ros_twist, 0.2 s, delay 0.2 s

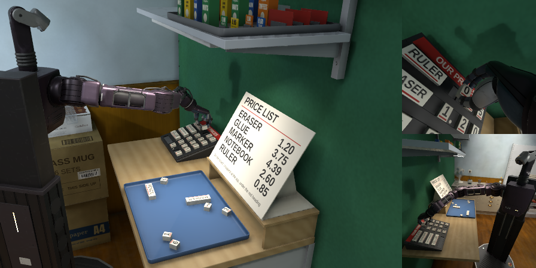R 512 -550 111, -6 -18 -98, 53 -84 12, 21, tips 13 23 104, 20 57 105, 5 56 105, -8 36 47, -18 35 43. Base. Camera -1037 -836 758, 90 17 -40, 19 -98 1

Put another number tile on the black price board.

twist: {linear: {x: 0.008, y: -0.003, z: -0.051}, angular: {x: -0.03, y: 0.03, z: 0.04}}
gripper: {position: 0.007}
thumb: {thumb_x: 0.000, thumb_y: 0.000, thumb_z: 0.000}
index: {index_x: 0.000, index_y: 0.000, index_z: 0.000}
middle: {middle_x: 0.000, middle_y: 0.000, middle_z: 0.000}
ring: {ring_x: 0.000, ring_y: 0.000, ring_z: 0.000}
little: {little_x: 0.000, little_y: 0.000, little_z: 0.000}
cmd_vel: {linear: {x: 0.000, y: 0.000}, angular: {z: 0.00}}
